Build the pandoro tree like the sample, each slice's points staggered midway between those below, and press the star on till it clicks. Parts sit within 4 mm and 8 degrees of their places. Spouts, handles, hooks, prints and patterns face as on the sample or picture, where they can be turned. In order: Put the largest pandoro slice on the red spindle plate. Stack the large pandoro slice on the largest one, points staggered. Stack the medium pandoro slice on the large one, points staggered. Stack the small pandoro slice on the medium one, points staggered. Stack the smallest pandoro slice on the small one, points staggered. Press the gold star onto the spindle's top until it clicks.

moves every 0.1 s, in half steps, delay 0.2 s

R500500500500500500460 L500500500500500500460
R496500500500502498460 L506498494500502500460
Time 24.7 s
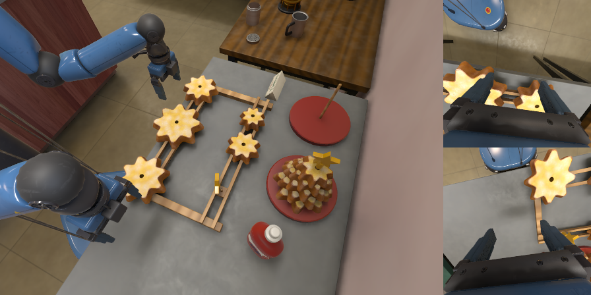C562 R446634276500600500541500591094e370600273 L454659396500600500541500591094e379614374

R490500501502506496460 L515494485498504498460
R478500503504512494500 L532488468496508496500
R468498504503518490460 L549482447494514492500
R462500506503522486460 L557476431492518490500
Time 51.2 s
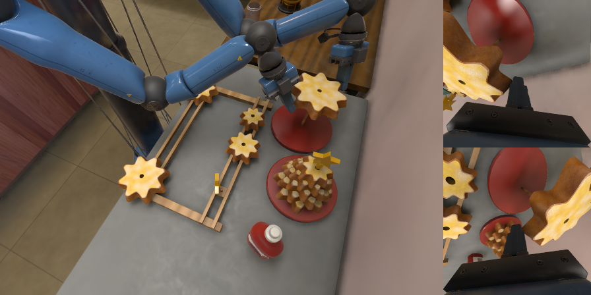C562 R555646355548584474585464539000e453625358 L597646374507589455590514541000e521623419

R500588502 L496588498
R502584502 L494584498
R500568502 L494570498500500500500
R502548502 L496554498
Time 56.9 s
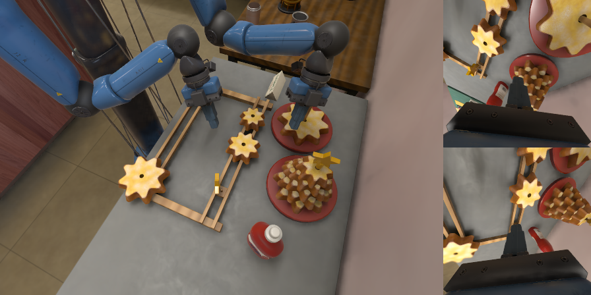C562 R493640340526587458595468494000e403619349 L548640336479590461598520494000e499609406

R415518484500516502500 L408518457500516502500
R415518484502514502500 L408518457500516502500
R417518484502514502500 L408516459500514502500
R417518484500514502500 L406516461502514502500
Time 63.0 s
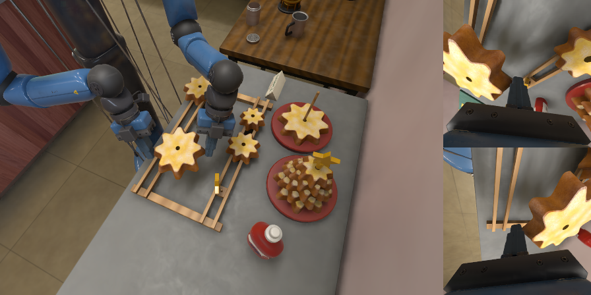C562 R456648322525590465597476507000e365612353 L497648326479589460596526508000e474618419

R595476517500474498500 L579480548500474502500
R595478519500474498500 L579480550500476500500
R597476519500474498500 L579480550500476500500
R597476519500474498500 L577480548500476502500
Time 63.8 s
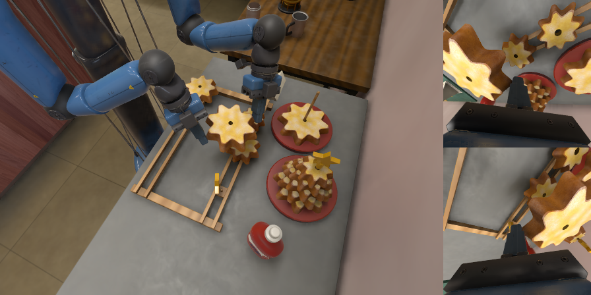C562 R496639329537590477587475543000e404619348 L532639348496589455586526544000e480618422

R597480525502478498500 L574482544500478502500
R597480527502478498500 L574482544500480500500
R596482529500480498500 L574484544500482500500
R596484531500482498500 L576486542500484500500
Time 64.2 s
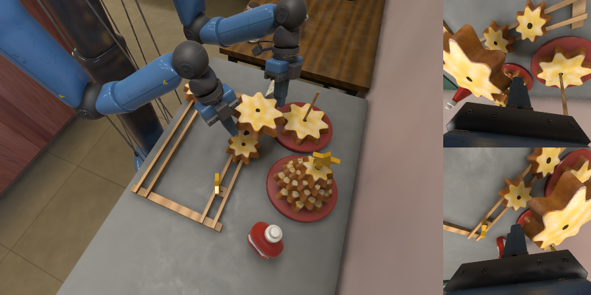C562 R516635334540590483578476557000e423616347 L549635358503590456578526558000e487616421

R596486533502484498500 L578488542500486500500
R594486535502486498500 L578490540500488500500
R594488537502488498500 L578492540500490500500
R592492539502490498500 L578492540500492500500
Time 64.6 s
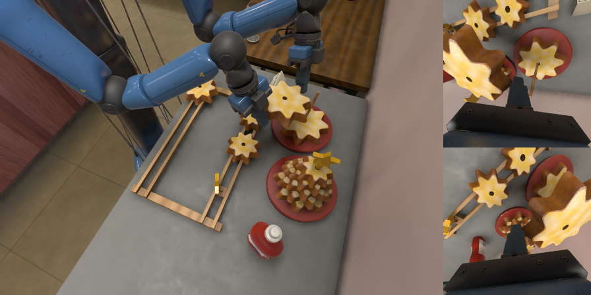C562 R539632340542590489570476567000e441610348 L569632369509590456570526567000e496614421

R586494538 L576494536500494500500
R574494536502496498500 L568496533500496500500
R552494529 L547498524
R531496518500498498500 L527498513
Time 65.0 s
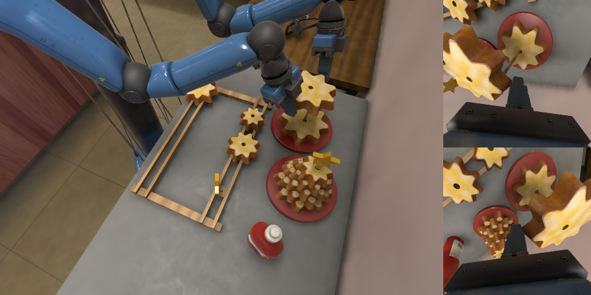C562 R556631347542590491567475570000e456600350 L584631377511590457566526570000e508609422

R515498511 L510498503
R506498508 L502498500
R502496506502498498500
hold
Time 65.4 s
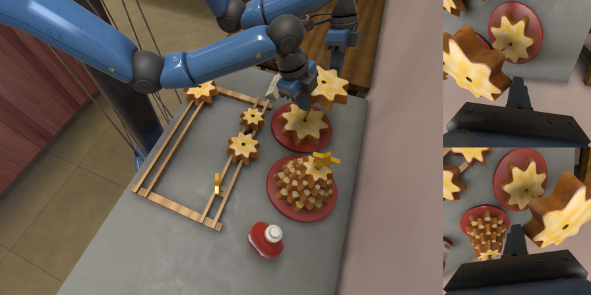C562 R562631349543590491567476571000e459597351 L590631380511590457566525571000e511607422

hold
hold
R502508508 L498508498
R502518508500502498500 L498518498
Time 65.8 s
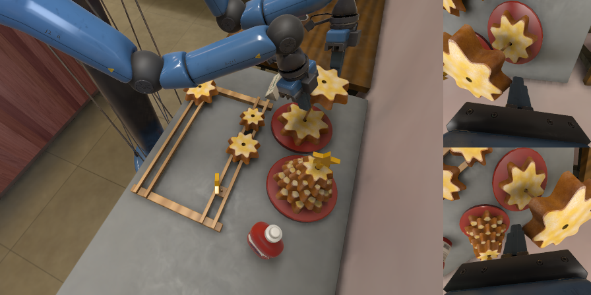C562 R562631349543590491566475571000e459597351 L590631380511590457566525571000e511607422

R500522508 L498524498
R500524508 L498526498498502502500
R500532506 L498532498
R502542506 L498542498
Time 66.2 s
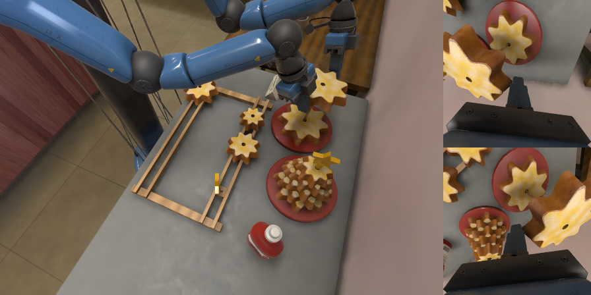C562 R562635350543590490567475570000e458598351 L590635380511590457566525571000e510608423

R502562506 L496564498
R500580506 L496582498
R500590506 L496590498
R502588504 L496588498
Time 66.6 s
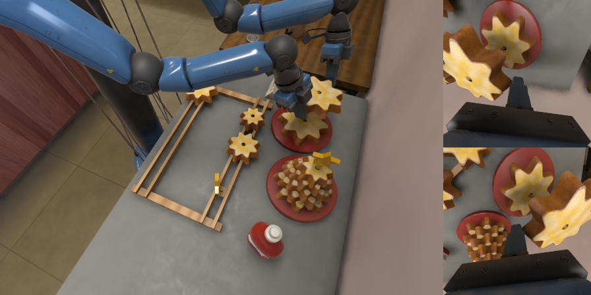C562 R562647350543590491567475570000e457599351 L590647380511590457566526570000e507609423

R500572504 L496576498
R500554506 L498558498
R500534506 L498536498
R500518504 L498518498
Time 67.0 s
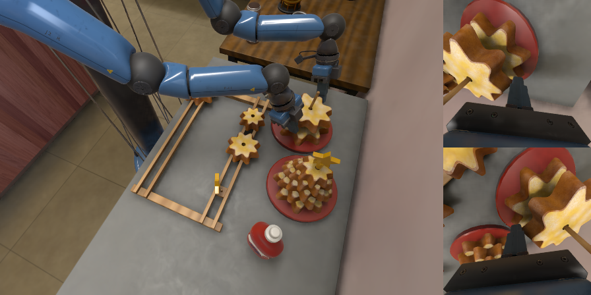C562 R562666350543590491567475570000e458598351 L590666380510590457566526570000e506610424

R498510500 L500512500
R494508496 L504510504
R490512495 L506510508
R492514494 L506510510
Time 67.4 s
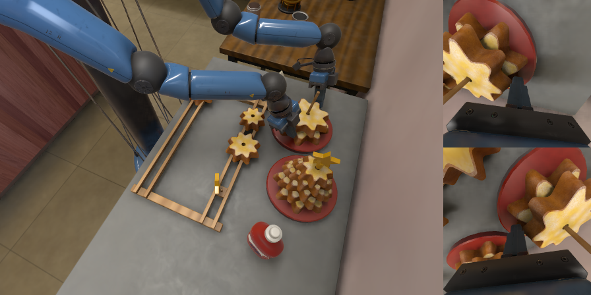C562 R562669350544590491567475570000e458598351 L590669380510590457566526570000e507610424

R494508494 L506508508
R494502494 L508502508
R492498492 L508498510
R490494491 L508494510
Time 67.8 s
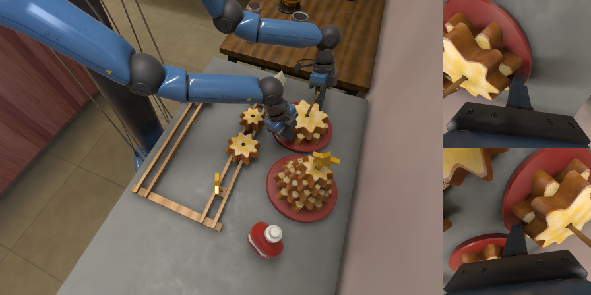C562 R560671348544589491567475570000e456599351 L592671382510589456566527570000e509609424

R490484493 L506484508
R492472494500498500500 L498472506
R484458491500492502500 L478458509500492500500
R469448490500484504500 L457448514500484502500
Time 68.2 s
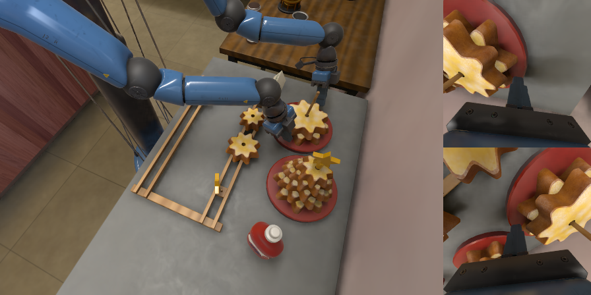C562 R558667346544589491566474571000e453602350 L593668384510589457566526570000e509609425

R459458490500478504500 L429460518500480504500
R453478490500472504500 L409478517500474506500
R452488492500470506500 L403488515498472506500
R454490494498470506500 L403490513498472506500
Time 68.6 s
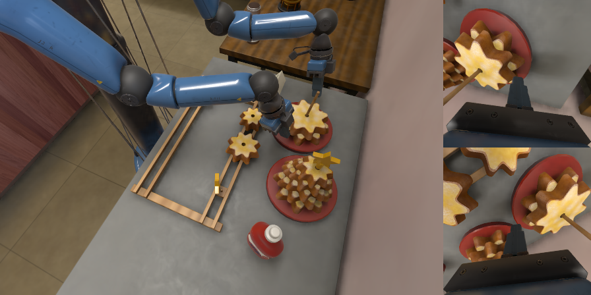C562 R551659344542591497557476579000e445607347 L582660387514590458556527578000e493615428

R456490494498470506500 L403492513498472506500
R456490496498468506500 L403492513498472506500
R456490498498470506500 L402490509498472506500
R454490502498470506500 L402490509498472504500
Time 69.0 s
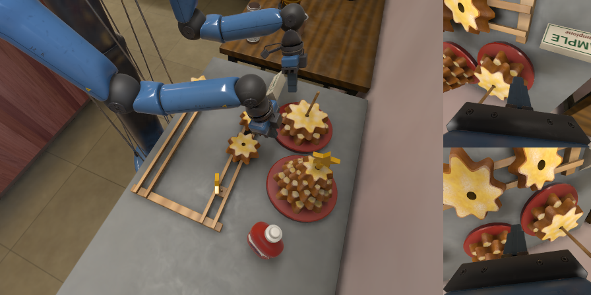C562 R541657343538592506537479590000e438611345 L560657390519590461537530588000e470619432

R454488502498470504500 L402490507496472504500
R456490502498470504500 L406490505496474506500
R462492504496474504500 L418492502496476504500
R470494504496480504500 L434494501498480504500
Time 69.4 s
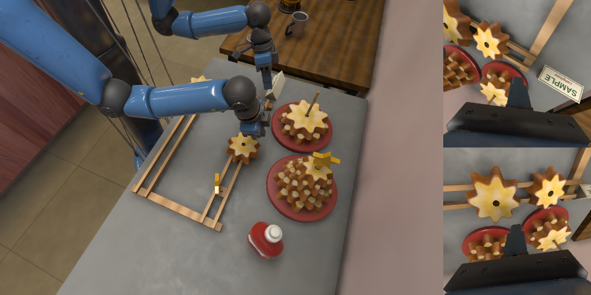C562 R531655343532594513516481597000e433613344 L539655392525590464515533593000e448617440

R480496503498486502500 L454496502498488504500
R488498503500492502500 L474498501498492502500
R494498500500496502500 L488500499
hold
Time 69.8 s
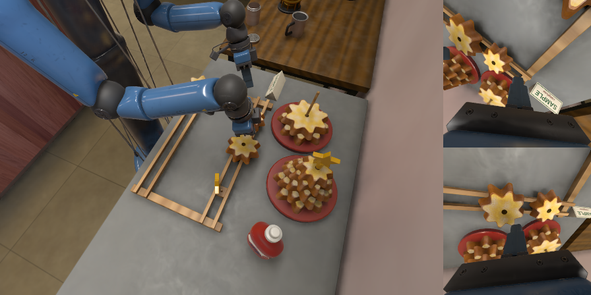C562 R524653344528595515502483599000e430614345 L526654392527590466502535594000e438614447

hold
hold
B500500501
B496497511
B490492528
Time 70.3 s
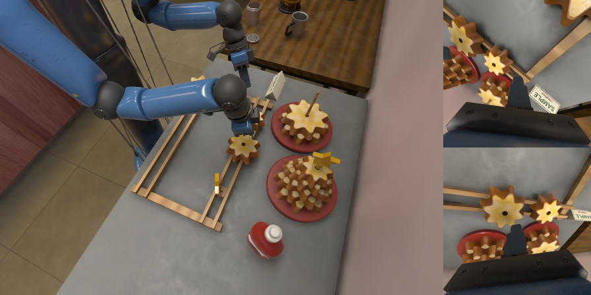C562 R524653344528595516501483599000e430614345 L525654392527590466501535594000e438613447

B484488544
B482486552
B482486549
B487489537
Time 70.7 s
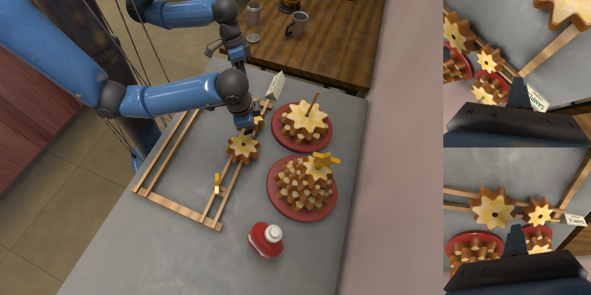C562 R524654354526595519492483598000e430614346 L520654402530590469492535593000e425614449

B493495520
B500498512
B503496521
B504492539
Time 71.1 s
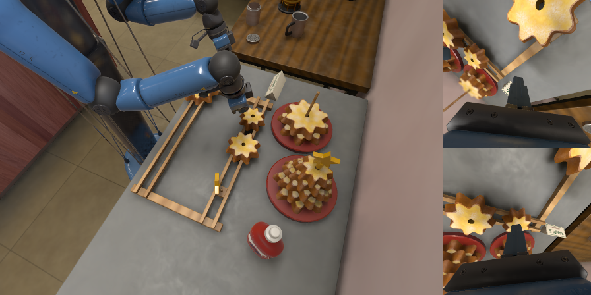C562 R520653365525595521482483597000e429614347 L511653413534590472483535592000e416613450

B504490551
B503490552
B501491543
B500495527
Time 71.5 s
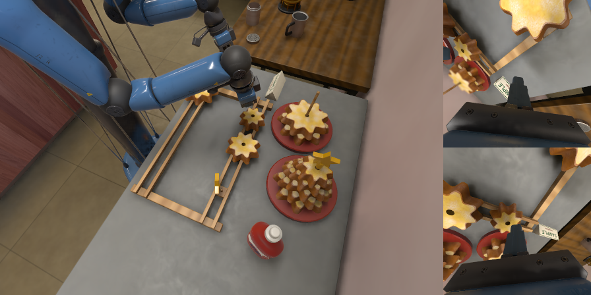C562 R526653376521595524470483594000e437614347 L511654422536590476471535589000e410614446

hold
R504502502
hold
hold
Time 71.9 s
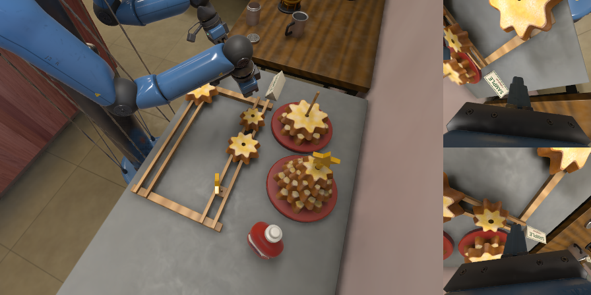C562 R525653382520595525464483592000e439614347 L508653427538590479466535587000e407613445

hold
hold
R490500501500498500500 L488500499500498500500
R482502503500496500500 L476502499500496500500
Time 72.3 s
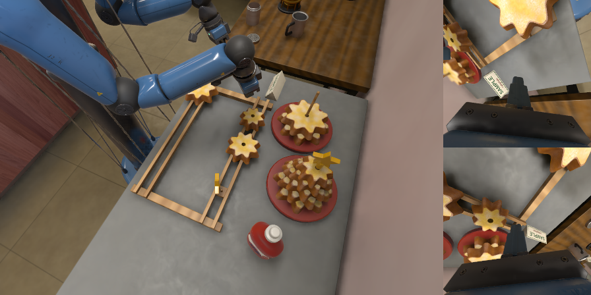C562 R526653382520595525464483592000e439614347 L508654427538590479466535587000e407613445

R466504504498492500500 L452506496498492500500
R448506505498488500500 L432506493498488500500
R434508505498484502500 L416506492498486500500
R428508506496484502500 L409508491496486500500
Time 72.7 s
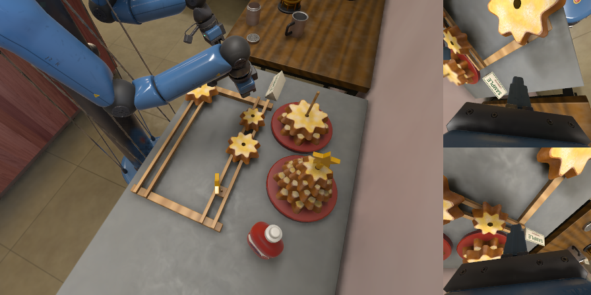C562 R519654383518595525459484590000e433616346 L498655426539590480460535585000e396608449

R438506505496486500500 L419508492496488502500
R450506507498488500500 L436506493498488502500
R458508506500490502500 L446508495498490500500
R466506504498490502500 L456506494498492500500
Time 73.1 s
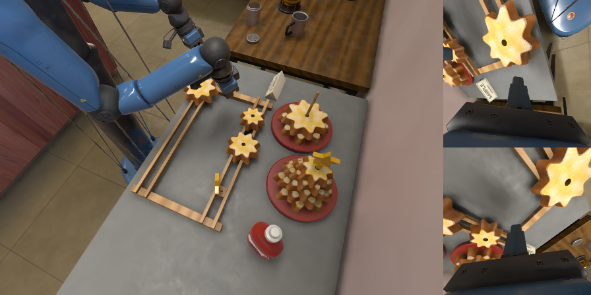C562 R506655384515596525450486585000e423618344 L482656424540590482453537580000e385597468

R472504503498492500500 L462504496498494502500
R474504503500494500500 L466504496500494502500
R476504501500496502500 L470502496500494500500
R482502501500496502500 L478502495
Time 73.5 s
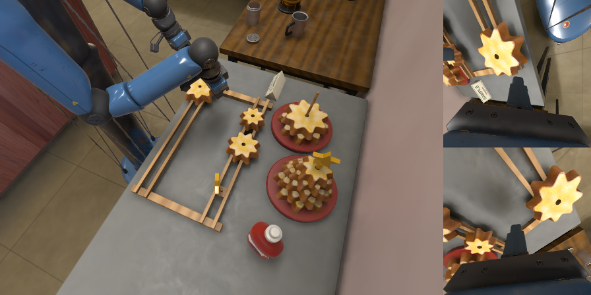C562 R499657385513596525444486582000e417619343 L472657424540590484448537577000e397592493

R488500501 L486502497498498500500
R494500500500498500500
L496500500500498500500
R498500500
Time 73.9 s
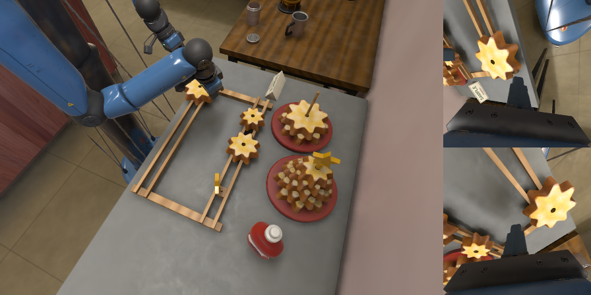C562 R495657385512596525442486580000e415619342 L468658423541590484446538575000e412590504

hold
hold
hold
R500510502 L500510500
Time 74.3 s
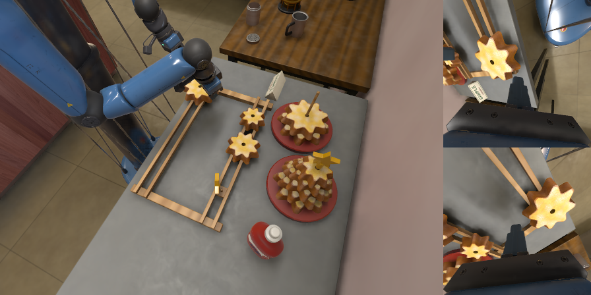C562 R495657385512596525442486580000e415619342 L468658423541590484446538575000e414590505

R500524504 L500524500
R500544506 L500542502
R498556506 L500554504
R496556506 L500554504
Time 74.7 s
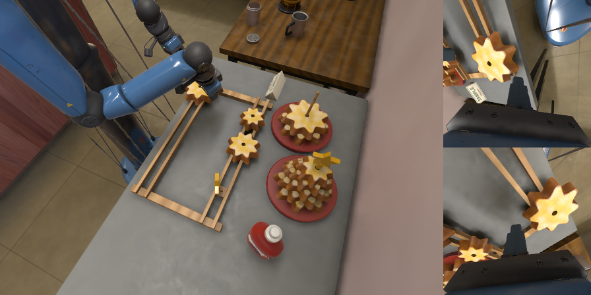C562 R495665386512596525442486580000e415619342 L468665423541590484446538575000e413591503

R498546506 L502548500
R496534506 L504534494
R494520508 L506520492
R494508508 L506510492
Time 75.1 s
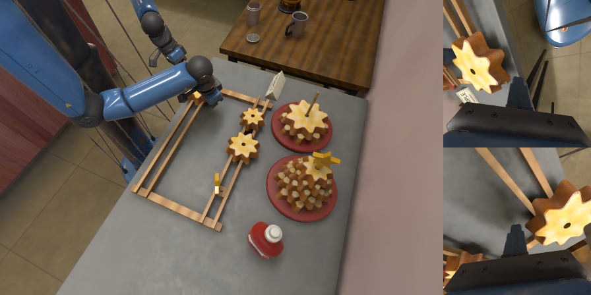C562 R494674387512596525442486580000e414619341 L468674423541590484446538575000e412594500

R494502508500498500500 L504502492
R494500508 L504498492
R494498508 L506498494
R494492506 L506492494
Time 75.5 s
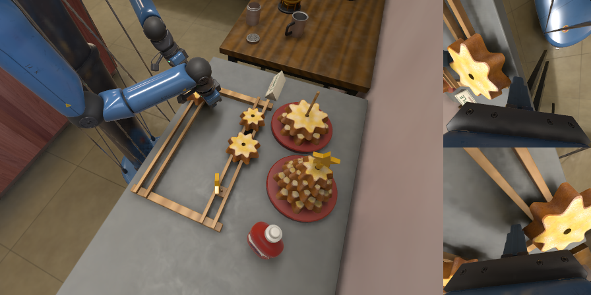C562 R493675389512596525442486580000e413619341 L470675421541590485446537575000e412596498

R494482506500500500500 L506482492
R494468506 L504468492
R494458506 L504454492
R496452506 L505448490
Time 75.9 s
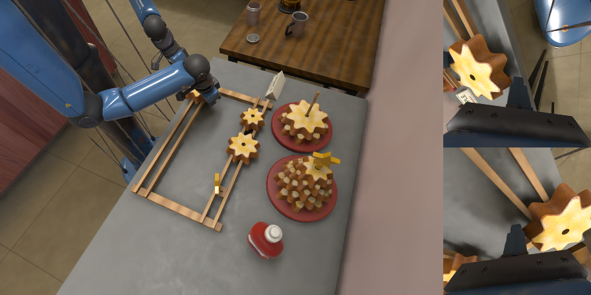C562 R492671390512596524442487580000e413619341 L470672421540590485445537575000e411595498

R496452506 L505452490
R496466506 L505464490
R494480506 L506478492498500498500
L504488492
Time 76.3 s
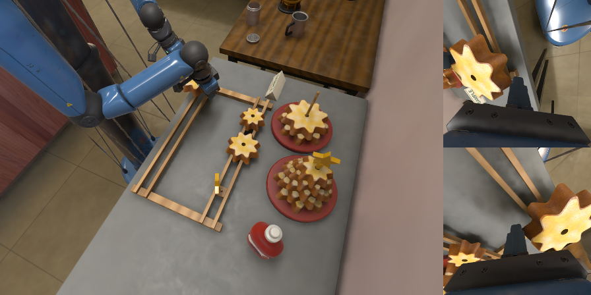C562 R492662390512596524442487580000e414619342 L470662421540590485445537575000e410594499

R496498504
hold
L504498494
hold
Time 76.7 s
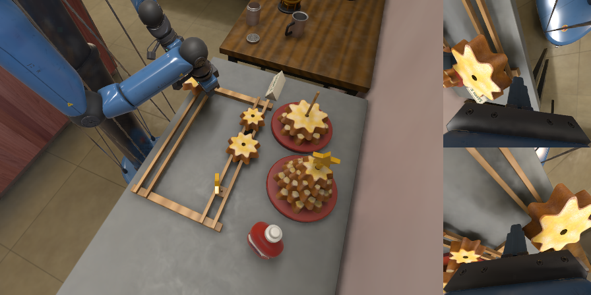C562 R492661390512596524442487580000e414619342 L470661420541590486445537575000e411594499

R498498502 L504498494
R506492498502502502500 L514492491498504500500
R516486491502506502500 L527484487498506500500
R525480483500510500500 L543476482498510498500
